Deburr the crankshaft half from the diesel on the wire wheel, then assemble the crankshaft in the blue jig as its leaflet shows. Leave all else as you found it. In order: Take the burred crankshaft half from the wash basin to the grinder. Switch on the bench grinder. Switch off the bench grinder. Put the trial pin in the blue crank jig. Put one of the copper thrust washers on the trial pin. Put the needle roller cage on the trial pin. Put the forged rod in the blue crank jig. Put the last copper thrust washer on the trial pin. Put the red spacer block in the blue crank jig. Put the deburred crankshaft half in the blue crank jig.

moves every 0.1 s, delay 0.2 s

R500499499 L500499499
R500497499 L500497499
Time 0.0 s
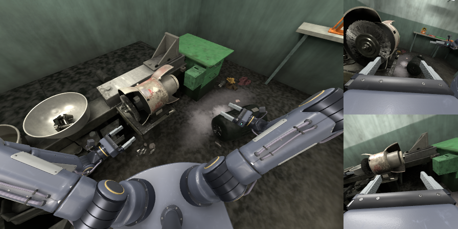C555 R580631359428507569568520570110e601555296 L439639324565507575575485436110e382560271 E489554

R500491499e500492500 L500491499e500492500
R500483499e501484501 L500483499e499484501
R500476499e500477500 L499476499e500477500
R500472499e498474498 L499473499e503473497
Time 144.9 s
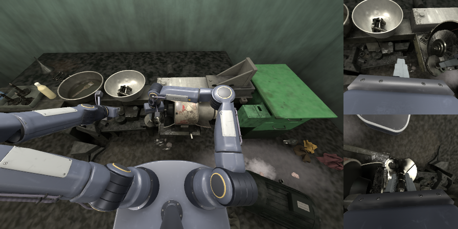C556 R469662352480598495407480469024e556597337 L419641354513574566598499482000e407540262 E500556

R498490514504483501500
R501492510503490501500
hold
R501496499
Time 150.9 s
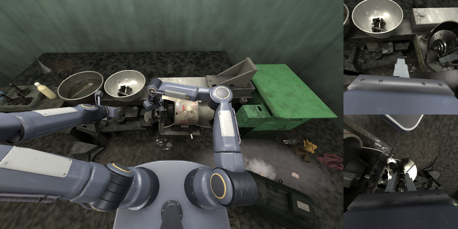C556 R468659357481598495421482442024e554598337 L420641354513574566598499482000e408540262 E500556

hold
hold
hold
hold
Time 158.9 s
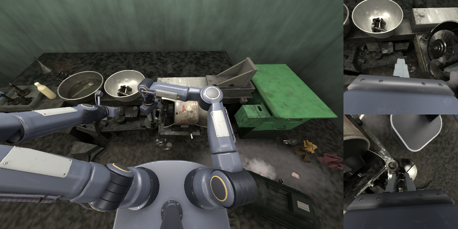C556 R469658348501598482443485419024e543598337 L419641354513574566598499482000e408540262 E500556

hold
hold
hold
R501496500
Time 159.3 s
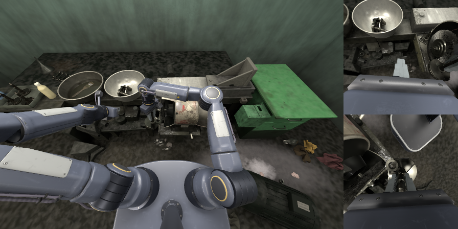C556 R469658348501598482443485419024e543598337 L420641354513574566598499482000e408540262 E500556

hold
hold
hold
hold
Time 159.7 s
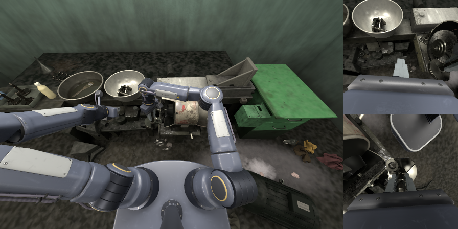C556 R469658348500598481443485419024e544598337 L420641354513574566598499482000e408540262 E500556

hold
hold
hold
hold
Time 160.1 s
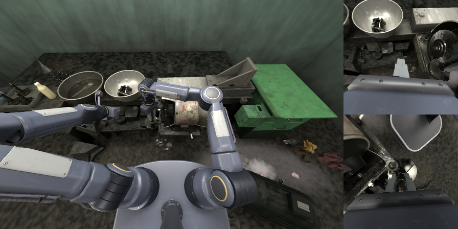C556 R469658348500598481443485419024e544598337 L420641354513574566598499482000e408540262 E500556

hold
hold
hold
R502496500
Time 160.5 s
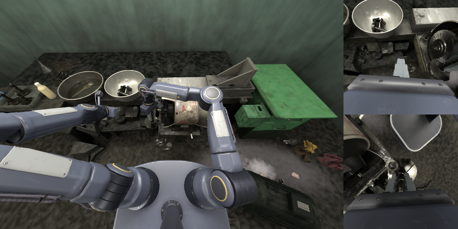C556 R469658348500598481443485419024e544598337 L420641354513574566598499482000e408540262 E500556

hold
hold
hold
hold
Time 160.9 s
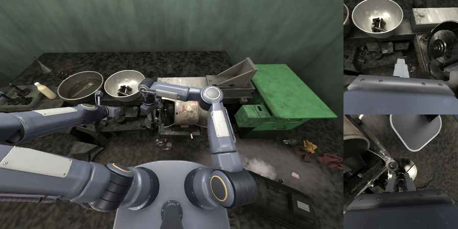C556 R469658348500598481443484419024e544598337 L420641354513574566598499482000e408540262 E500556

hold
hold
hold
hold
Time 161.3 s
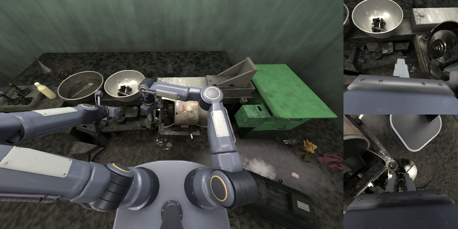C556 R469658348500598481443484419024e544598337 L420641354513574566598499482000e408540262 E500556

hold
hold
hold
R501495500
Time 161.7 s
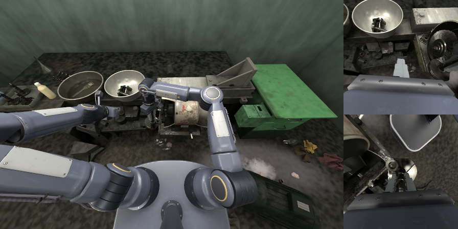C556 R469658348500598481443484419024e544598337 L420641354513574566598499482000e408540262 E500556

R501495498
R504494494
R507494490500499499500
R510494488499500499500
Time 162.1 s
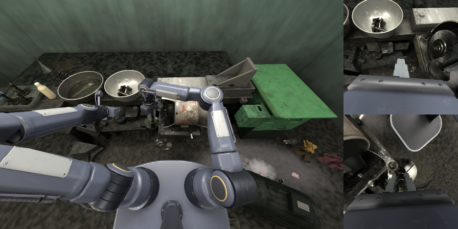C556 R469658348500598481443485419024e544598337 L420641354513574566598499482000e408540262 E500556

R511494490498500499500
R512495494
R511495498
R508496500499500500500
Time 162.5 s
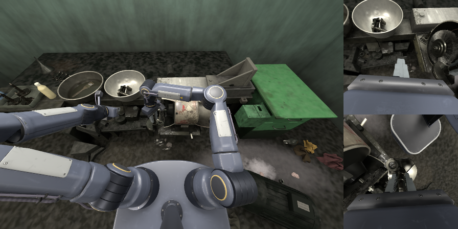C556 R473657344502598480443485419024e547596337 L420641354513574566598499482000e408540262 E500556

R504496501
hold
R502496501
hold
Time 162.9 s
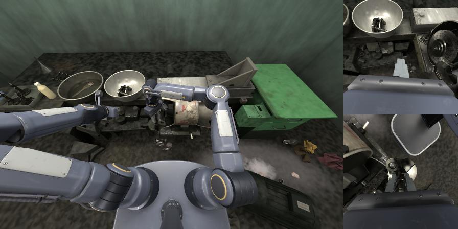C556 R475657344503598480443485419024e549596337 L419641354513574566598499482000e408540262 E500556

R502496501
hold
hold
R501496500
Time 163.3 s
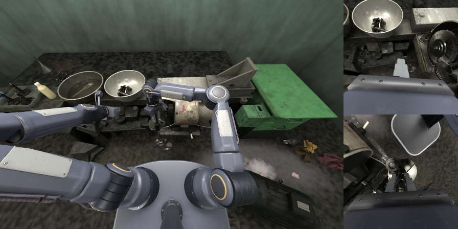C556 R475657345502598479443484419024e550597337 L419641354513574566598499482000e408540262 E500556

R501496500
hold
hold
hold
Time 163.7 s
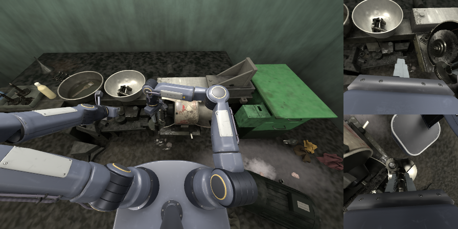C556 R475657345502598479443484419024e550597337 L419641354513574566598499482000e408540262 E500556

hold
hold
hold
hold
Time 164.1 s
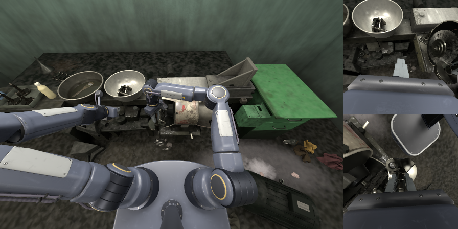C556 R475658345502598479443484419024e550597337 L419641354513574566598499482000e408540262 E500556

hold
hold
hold
hold
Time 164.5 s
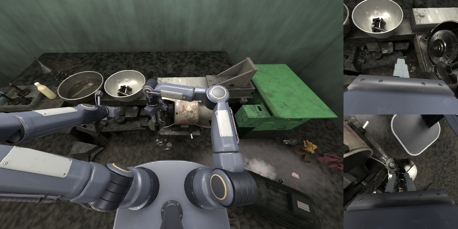C556 R475657345502598479443484419024e550597337 L419641354513574566598499482000e408540262 E500556

hold
hold
hold
hold
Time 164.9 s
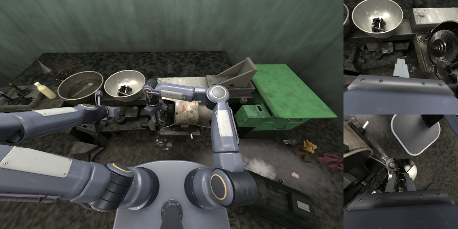C556 R475657345502598479443484419024e550597337 L419641354513574566598499482000e408540262 E500556

hold
hold
hold
hold
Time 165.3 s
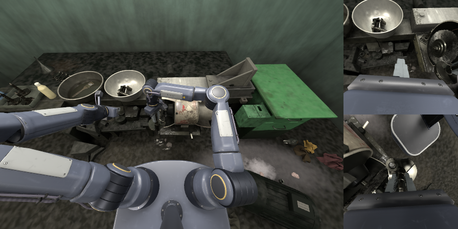C556 R475658345502598479443484419024e550597337 L419641354513574566598499482000e408540262 E500556

hold
hold
hold
hold
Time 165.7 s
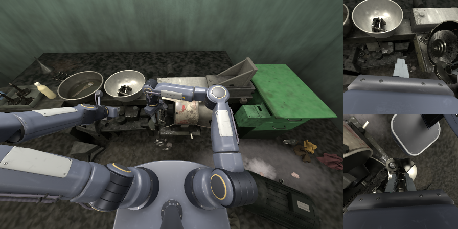C556 R475658345502598479443484419024e550597337 L419641354513574566598499482000e408540262 E500556

R503495499
R505495498
R506495497
R506495497
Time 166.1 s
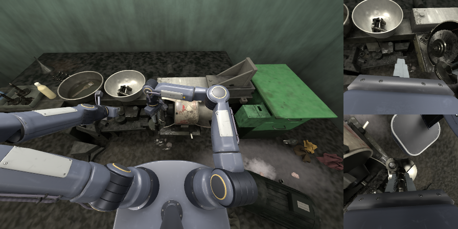C556 R476657344502598479443484419024e550597337 L420641354513574566598499482000e408540262 E500556

R506495496
R506495497
hold
hold
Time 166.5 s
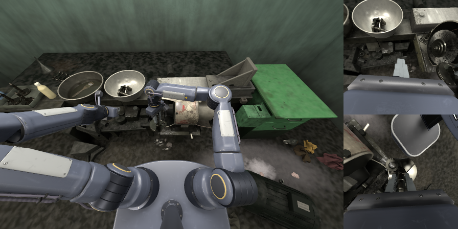C556 R478657343502598479444484419024e552596337 L419641354513574566598499482000e408540262 E500556

hold
hold
hold
hold
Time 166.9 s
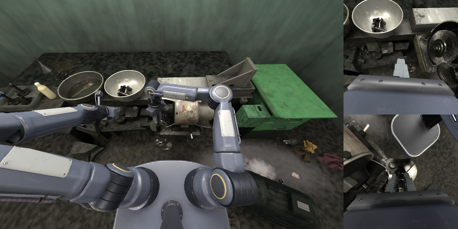C556 R478657343502598479444484419024e553596337 L419641354513574566598499482000e408540262 E500556

hold
hold
hold
hold
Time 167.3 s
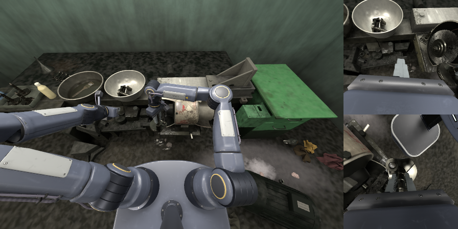C556 R478657343502598479444484419024e553596337 L419641354513574566598499482000e408540262 E500556

hold
hold
hold
hold
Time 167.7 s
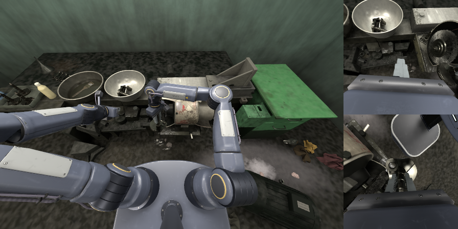C556 R478657343502598479444484419024e553596337 L419641354513574566598499482000e408540262 E500556

hold
hold
hold
hold
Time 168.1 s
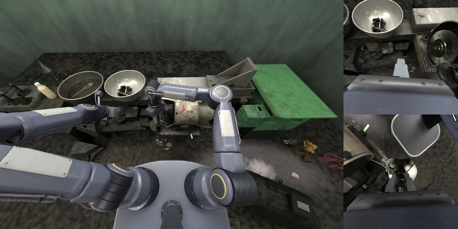C556 R478657343502598479444484419024e553596337 L419641354513574566598499482000e408540262 E500556

hold
hold
hold
hold
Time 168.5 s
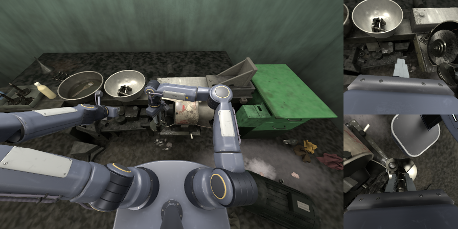C556 R478657343502598479444484419024e553596337 L419641354513574566598499482000e408540262 E500556

R501495499
hold
R500495498
R499496497
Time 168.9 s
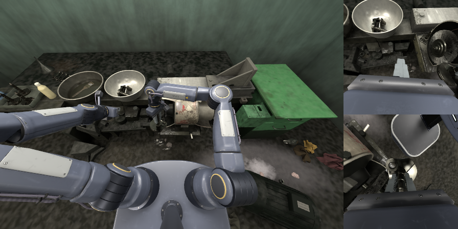C556 R478657343502598479443484419024e553596337 L419641354513574566598499482000e408540262 E500556

R497495494
R496495493
R497495495
hold
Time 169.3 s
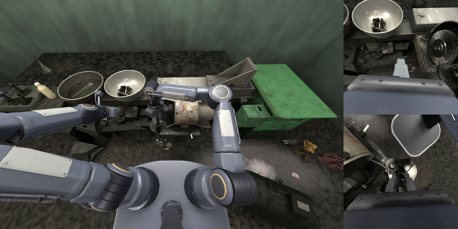C556 R477657342503598480443485419024e552596336 L419641354513574566598499482000e408540262 E500556

hold
hold
hold
hold
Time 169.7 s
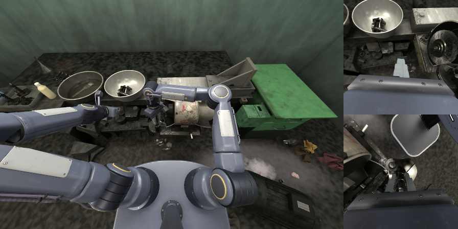C556 R477657341503598480443485419024e552596337 L419641354513574566598499482000e408540262 E500556

hold
hold
hold
hold
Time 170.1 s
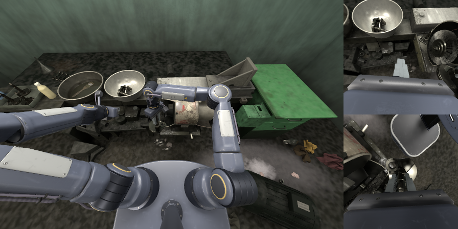C556 R477657341503598480443485419024e552596337 L419641354513574566598499482000e408540262 E500556

hold
hold
hold
hold
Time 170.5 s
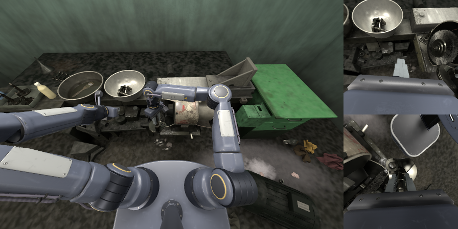C556 R477657341503598480443485419024e552596337 L419641354513574566598499482000e408540262 E500556

hold
hold
hold
hold
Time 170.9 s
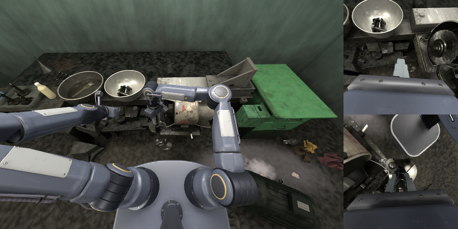C556 R477657341503598480443485419024e552596337 L419641354513574566598499482000e408540262 E500556

hold
hold
hold
hold
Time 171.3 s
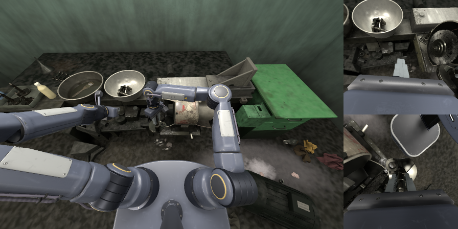C556 R477657341503598480443485419024e552596337 L419641354513574566598499482000e408540262 E500556

hold
hold
hold
hold
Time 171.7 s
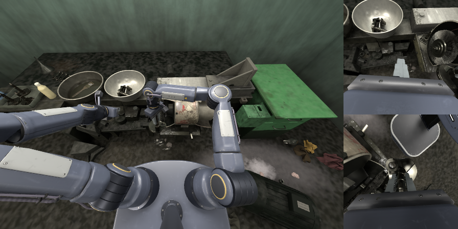C556 R477657341503598480443485419024e552596337 L419641354513574566598499482000e408540262 E500556

hold
hold
hold
hold
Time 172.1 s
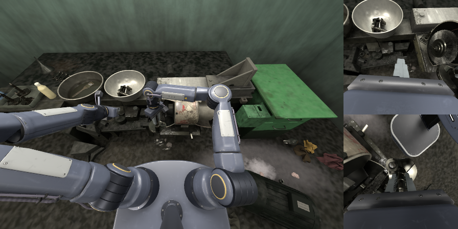C556 R477657341503598480443485419024e552596337 L419641354513574566598499482000e408540262 E500556

hold
hold
hold
hold
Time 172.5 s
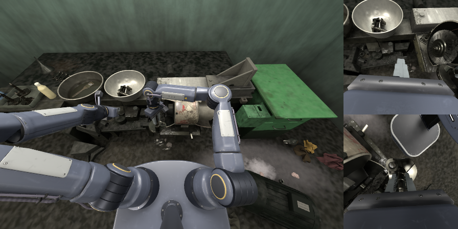C556 R477657341503598480443485419024e552596337 L419641354513574566598499482000e408540262 E500556

hold
hold
hold
hold
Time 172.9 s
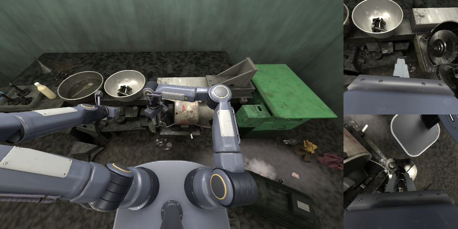C556 R477657341503598480443485419024e552596337 L419641354513574566598499482000e408540262 E500556

R492490491
R485485483
R484480477500504501500
R492480479500510500500
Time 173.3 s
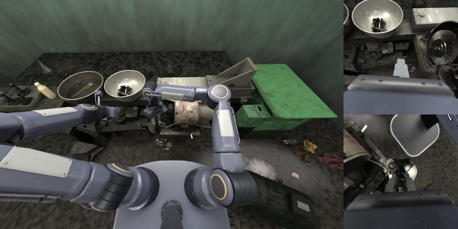C556 R474655339503598480443485419024e551595336 L419641354513574566598499482000e408540262 E500556

R503482484501515500500
R511485489501518500500
R516487493501519500500
R517487493500519500500
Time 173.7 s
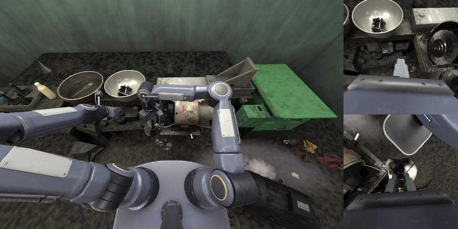C556 R473650331500598481431486429024e550590335 L420641354513574566598499482000e408540262 E500556

R517486493501519500500
R517486492501519500500
R517486492501520500500
R517487492501520500500 L503500498
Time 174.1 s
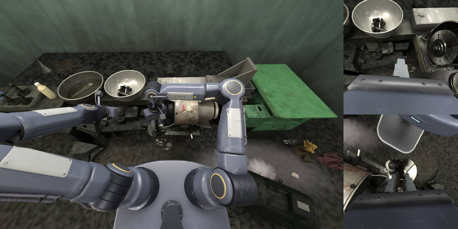C556 R478646329496598482416487447024e559585333 L419641354513574566598499482000e408540262 E500556

R517487493501519500500 L512506495500501501500
R518487494501519500500 L524514490500503500500
R521488495501520500500e524489488 L536522486500504500500
R523489496500520500500e525489487 L543526484500505500500
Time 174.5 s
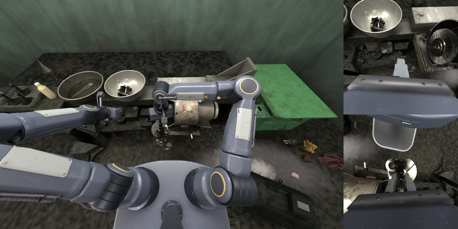C556 R486642326492599486404488476024e567579329 L422643353513574566598500481000e407541262 E500556

R526491499500520500500 L548528484500506501500
R527492501500519499500 L548528483500506500500e474533538
R530493502501519499500 L549530482500506500500
R532493503501520499500 L548529482500505500500
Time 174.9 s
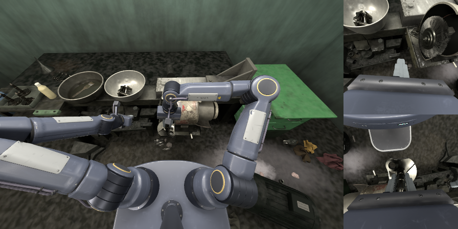C556 R493640325489599490401489504024e576574324 L437654347517574565597500474000e394550269 E500556

R532494504501520499500 L547528483500505500500
R533494504500520499500 L548529483500506500500
R532494503500519499500 L548529484500505500500
R532494503500519499500 L548528485500505501500
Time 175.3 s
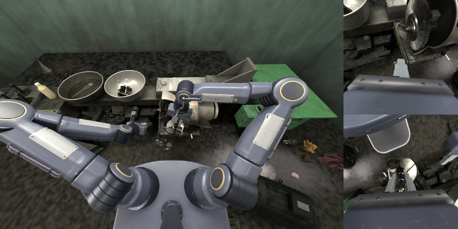C556 R508638327489599494406491532024e589568314 L459666341523574563594500466000e388568291 E500556

R531494503500519499500 L549525487500504501500
R531493504501519499500 L550523490500503500500
R532494503501519499500 L552521493500503500500
R532494503501519499500 L552519496500502500500
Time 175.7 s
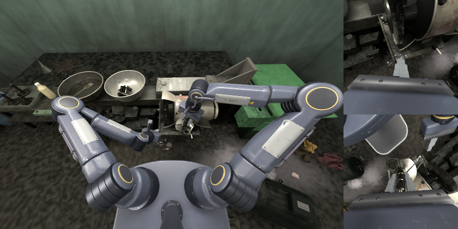C556 R521637328489599496418493557024e598563303 L480677335527574561592500460000e397593317 E500556

R532494503500520498500 L555517499
R531493504500520498500 L554514502
R531494504501520499500 L556513503
R532494503501520499500 L556513503
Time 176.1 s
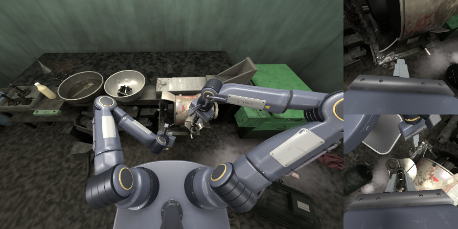C556 R532636329490599499434494575024e603558290 L498685334528575561591500458000e420610333 E500556

R532494502501520498500 L555514503
R530494502501519498500 L550516503
R527495502501519499500 L537521503
R525495501500520499500 L524526503
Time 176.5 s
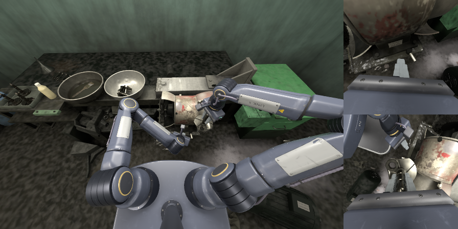C556 R547635331492600503461495592024e604553278 L524691336528575561591501458000e443619338 E500556

R521496500500519499500 L512527503
R519497498499518499500 L506526503
R511498497500512499500 L502516501
L500506500
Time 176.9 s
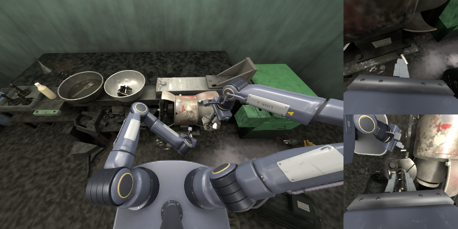C556 R557635332494600504488495599024e602549270 L533702337528575561591501458000e455627337 E500556

R499495500 L499500499
hold
R499496499500500500500
hold
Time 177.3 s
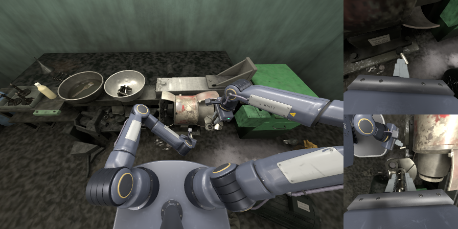C556 R559636332495600504495495600024e601548268 L534705337528575561591500458000e456629337 E500556

R499496499 L498499500
L498498500
hold
L499499499
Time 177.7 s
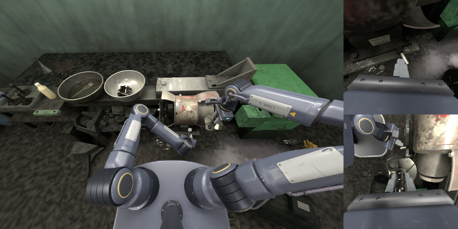C556 R559636331495600504495496600024e601548268 L534705337528575561591500458000e455629337 E500556

hold
hold
hold
R505497498500508500500 L504506500
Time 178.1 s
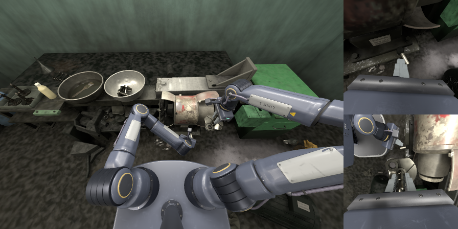C556 R559636331495600504495496600024e601548268 L533705337528575561591500458000e455629337 E500556

R512498497499516499500 L508512501
R516499496499520499500 L512510501
R515499496499520499500 L514503501
R514499496500519499500 L517500503
